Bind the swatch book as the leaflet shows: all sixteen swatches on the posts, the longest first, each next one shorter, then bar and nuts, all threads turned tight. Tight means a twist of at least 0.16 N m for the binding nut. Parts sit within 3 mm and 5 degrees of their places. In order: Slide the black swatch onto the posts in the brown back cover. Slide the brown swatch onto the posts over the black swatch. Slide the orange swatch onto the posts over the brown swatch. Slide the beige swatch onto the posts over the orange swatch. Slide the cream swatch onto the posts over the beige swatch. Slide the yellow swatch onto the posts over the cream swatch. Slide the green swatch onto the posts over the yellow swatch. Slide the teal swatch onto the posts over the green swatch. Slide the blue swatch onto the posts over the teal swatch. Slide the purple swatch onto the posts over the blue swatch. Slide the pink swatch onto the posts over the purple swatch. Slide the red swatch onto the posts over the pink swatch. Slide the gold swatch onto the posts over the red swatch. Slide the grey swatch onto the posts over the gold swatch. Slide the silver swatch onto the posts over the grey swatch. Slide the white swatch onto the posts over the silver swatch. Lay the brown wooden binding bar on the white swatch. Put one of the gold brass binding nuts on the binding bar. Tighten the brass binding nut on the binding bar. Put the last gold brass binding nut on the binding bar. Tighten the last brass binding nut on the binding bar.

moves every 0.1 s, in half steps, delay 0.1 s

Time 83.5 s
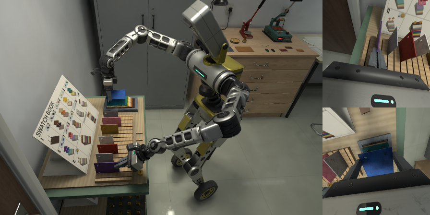C540 R435702516500600500491500600089e476631573 L459706396418557493492500600002e567641399

R499516502 L510434501e520452503
R502524501 L518428502e529450501
R502530501 L523428506497500501500e537460497
R500530500 L523434512496502501500e546480490
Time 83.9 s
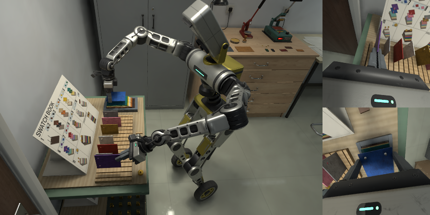C540 R435706516500600500491500600089e475633573 L462692397418557493492500600002e571631400

R500530500 L523448527486506504500e544508483
R500524500500500500521 L519466544477510507500e537532479
R500512500 L510486558466512512500
L503500566460516514500
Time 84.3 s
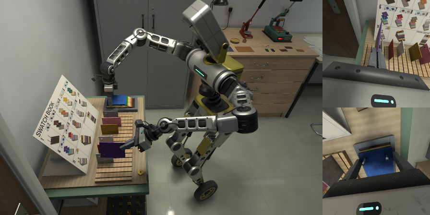C540 R435712516500600500491500600107e474635572 L467682404416553490497513599002e580631397

L497508579454520516500
R500496500 L492510586450522517500
R500480500 L490510592446522518500e454532510
R500458500 L489508595443522519500e444526517
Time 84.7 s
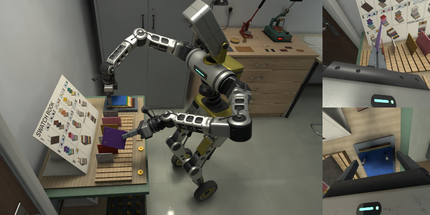C540 R435711516500600500491500600110e474635572 L466684421409539486507547588002e578640395

R501436498500502500500 L490508598441524520500e443524519
R503424492500506500500 L490508598441526520500e439522526
R507420473500516500500 L490510594442524521500e437520532
R511420453500526500500 L490510592443524519500e437514536
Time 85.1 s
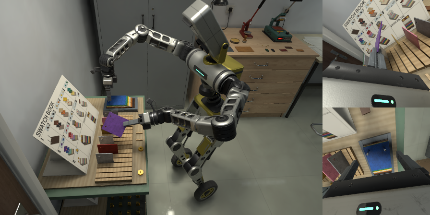C540 R435697514500600500495500600110e476630573 L464686442402520490511581557002e565645400

R518430434500536500500 L490508585448522516500e441508539
R522448423500546500500 L490506579451520515500
R524472415500550500500 L491506571455518515500
R525492411500550500500 L492506561462516513500
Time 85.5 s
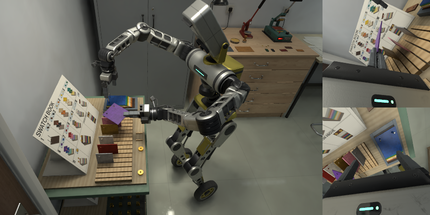C540 R439684500500600500524500597110e478623562 L461688460400506501506598520002e553648407

R524504415500550500500 L493504546472512509500e469500530
R522508423500546500500 L495502534479508506500e478494522
R517516436500538500500 L498498518489504503500e491496509
R514524452500528500500 L501500504497502501500e496500505
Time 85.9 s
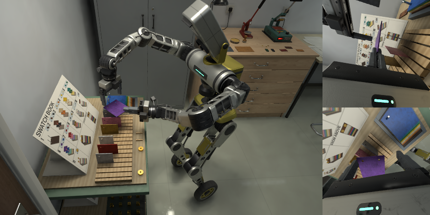C540 R444684482500600500556500583110e480624546 L460688470400500509500600500002e546648413

R507524473500516500500
R501520490e503506492
R498510499e501498498
hold
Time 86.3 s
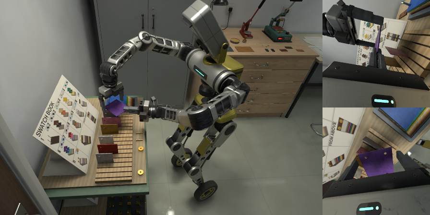C540 R446689477500600501565499576110e481626539 L460688470400500509500600500002e546647414

hold
R500500500
R500500500498500499465
hold
R500500500500500500500
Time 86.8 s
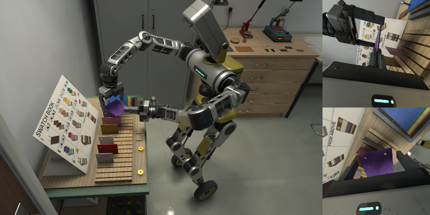C540 R446689477500600500564500577098e481626539 L460688470400500509500600500002e546647414

hold
L498500499500500500512
hold
R499500504 L502500501
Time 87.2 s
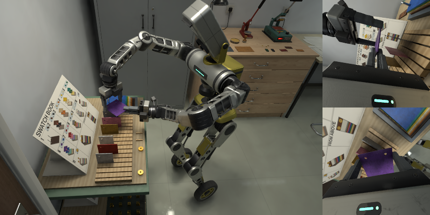C540 R446689477500600500564500576089e481626539 L460688470400500509500600500014e546647414

R499502515500492500500 L511500499
R497502527500484500500 L522500499500498500500
R497504539500478500500 L528504499509494497500
R497506547500472500500 L527508496523490493500
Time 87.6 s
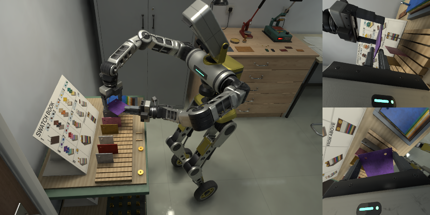C540 R445690480500600500560500580089e480626542 L462688470400500509500600500014e546647413

R496508556500468500500 L516512497537486489500
R494506561500466500500 L505516497549482485500e497524501
R494506568500462500500 L494520498559476480500e494530506
R494508568500462500500 L489522501566472478500e494536506
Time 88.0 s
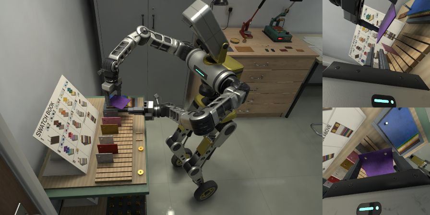C540 R444691492500600500540500592089e478624555 L466691469400507499507596527014e547652412

R495510566500462500500 L486524497571470477500e496540507
R496512564501464498500 L486524497573470476500e498536506
R496516558501466498500 L488524498575470477500e501532504
R495520553502470501500 L487524500573472476500e500528506
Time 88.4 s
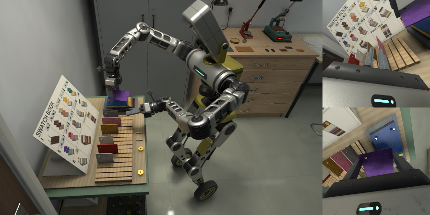C540 R443693506500600499512501599089e477625569 L463696469405528487510567573014e546660413

R496522543502476501500 L488522498568474479500e503526503
R497520533500482500500 L488520498561476480500e503524503
R500518519500490500500 L484522497552480484500
R500514506 L480522497540484486500
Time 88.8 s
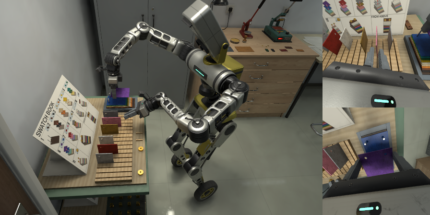C540 R442698516500600500493500600089e477628577 L461701468414549489499521598014e547666414

R500510500 L477520499526490492500
L477518499511496497500
R500502500 L477516499503498499500
L478516497
